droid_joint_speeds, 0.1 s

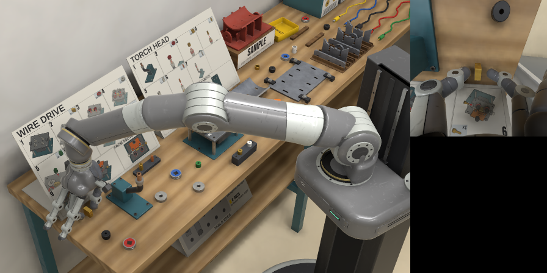R joints 23 66 -27 63 15 67 -92, 640 -415 890, 5 2 -100, 93 36 5, 30, tips 0 -27 176, 30 123 158, 0 26 178, -30 123 158. Torso joints 836. Base. Camera 954 731 2221, -39 -62 -68, -85 53 0

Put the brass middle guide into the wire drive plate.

[0.00, 0.01, 0.00, 0.01, 0.01, -0.02, 0.00, 0.81, 0.000, 0.000, 0.000, 0.000, 0.000, 0.000, 0.000, 0.000, 0.000, 0.000, 0.000, 0.000, 0.000, 0.000, 0.000, 0.00]
